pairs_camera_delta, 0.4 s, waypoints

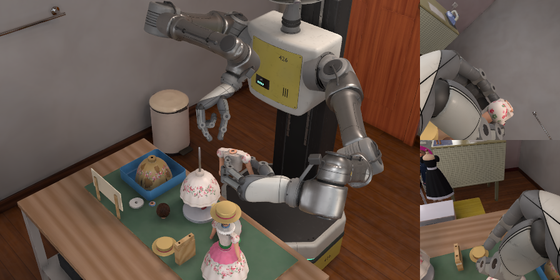R 13 -12 1525, 10 99 5, -99 10 -13, 5, tips 16 35 135, 17 65 135, 7 47 80, -11 44 72. L 61 51 1277, -47 -47 75, 88 -28 37, 24, tips 15 -28 134, 26 -68 134, 7 -70 135, -11 -47 60. Base. Camera 1239, -1 -80 -61

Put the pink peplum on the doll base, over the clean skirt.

R: position x=+2 y=+2 z=+1 rotation rx=+0.6 ry=-0.4 rz=-0.3 grip=+3 thumb thumb_x=+0 thumb_y=-3 thumb_z=+0 index index_x=+0 index_y=+4 index_z=+0 middle middle_x=+0 middle_y=+0 middle_z=+0 ring ring_x=+0 ring_y=+0 ring_z=+1 | L: position x=+0 y=+0 z=+0 grip=-15 thumb thumb_x=-6 thumb_y=-18 thumb_z=-5 index index_x=+0 index_y=+5 index_z=-1 middle middle_x=-1 middle_y=+11 middle_z=-5 ring ring_x=+0 ring_y=+1 ring_z=+0 | base forward=+0 left=+0 turn_left=+0.0
